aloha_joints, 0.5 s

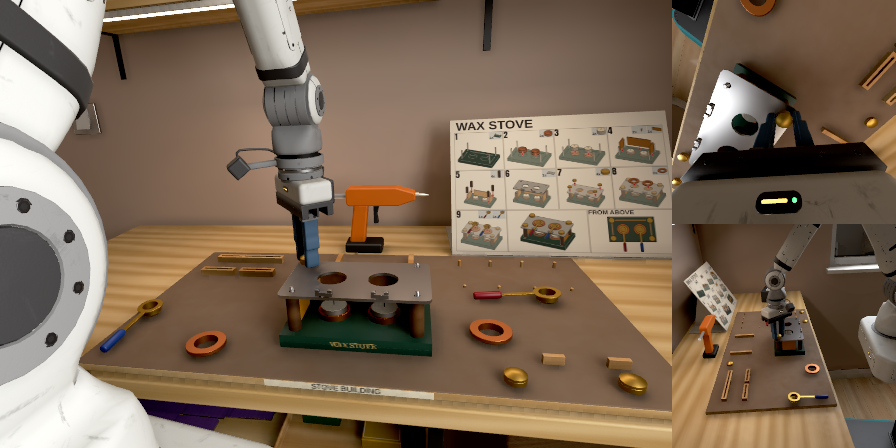R joints -4 27 120 0 33 -130, 507 35 103, 0 0 -100, 71 71 0, 24. Torso joints 587. Base. Camera -13 -204 329, 90 33 -30, 32 -94 -6
[-0.078, 0.471, 2.094, 0.000, 0.579, -2.275, 0.22, 0.587, 0.000, 0.000, 0.000]

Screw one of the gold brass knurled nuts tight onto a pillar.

[-0.077, 0.469, 2.098, 0.004, 0.575, -1.096, 0.00, 0.587, 0.000, 0.000, 0.000]
